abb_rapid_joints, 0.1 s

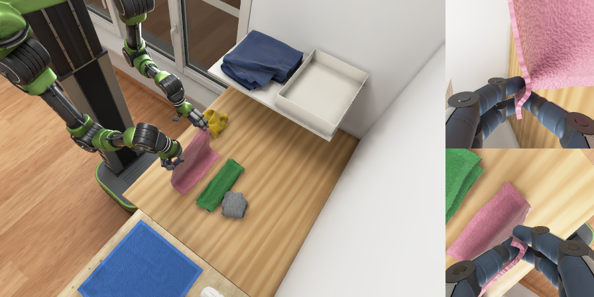R joints -17 10 119 20 -94 154, 502 -54 214, 0 -1 -100, -64 -77 1, 0, tips 0 -5 145, 12 2 146, -12 4 147. L joints -13 -27 135 -8 -82 16, 460 187 188, 93 6 -37, -37 -2 -93, 0, tips 0 5 144, 12 -3 146, -12 -2 147. Torso joints 672. Base. Camera 961 -372 1241, -30 43 -85, 77 64 5
T_ROB_R: MoveAbsJ [-17.0,10.0,119.1,20.3,-93.9,154.3], vmax, fine, tool0;
T_ROB_R: g_MoveTo 0.0;
T_ROB_R: Set_thumb [0.0,-5.0,145.0];
T_ROB_R: Set_index [11.5,1.7,145.8];
T_ROB_R: Set_middle [-11.5,3.7,146.6];
T_ROB_L: MoveAbsJ [-13.1,-26.5,135.4,-8.1,-81.7,15.8], vmax, fine, tool0;
T_ROB_L: g_MoveTo 0.0;
T_ROB_L: Set_thumb [0.0,4.7,143.8];
T_ROB_L: Set_index [11.5,-3.5,146.1];
T_ROB_L: Set_middle [-11.5,-2.5,146.7];
Set_torso [672.4];
Set_base [0.0,0.0,0.0];

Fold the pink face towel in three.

T_ROB_R: MoveAbsJ [-17.7,6.4,121.0,19.8,-92.2,154.3], vmax, fine, tool0;
T_ROB_R: Set_thumb [0.0,24.9,124.8];
T_ROB_R: Set_index [11.5,-20.5,132.9];
T_ROB_R: Set_middle [-11.5,-20.5,132.0];
T_ROB_L: MoveAbsJ [-14.0,-29.0,135.3,-8.0,-80.5,17.1], vmax, fine, tool0;
T_ROB_L: Set_thumb [0.0,-23.0,125.6];
T_ROB_L: Set_index [11.5,20.9,131.8];
T_ROB_L: Set_middle [-11.5,22.2,131.7];
Set_base [-0.2,0.0,0.0];
